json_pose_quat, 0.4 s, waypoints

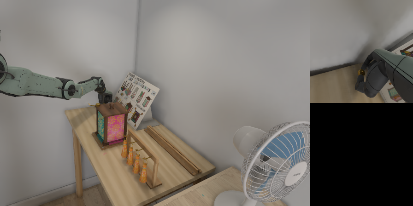R 547 696 15, 3 3 -100, 63 78 4, 8, tips 23 37 128, 24 75 130, 8 53 77, -13 50 69. Base. Camera 340 -715 660, 37 84 -39, 93 -36 10
{"arm": {"position": [0.547, 0.696, 0.015], "rotation": [0.008, 0.333, 0.943, 0.019], "gripper": 0.008, "thumb": [0.023, 0.037, 0.128], "index": [0.024, 0.075, 0.130], "middle": [0.008, 0.053, 0.077], "ring": [-0.013, 0.050, 0.069]}, "base": [0.000, 0.000, 0.000]}

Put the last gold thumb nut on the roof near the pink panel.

{"arm": {"position": [0.547, 0.696, 0.052], "gripper": 0.000, "thumb": [0.023, 0.041, 0.127], "index": [0.024, 0.072, 0.129], "middle": [0.008, 0.053, 0.076], "ring": [-0.013, 0.052, 0.068]}}
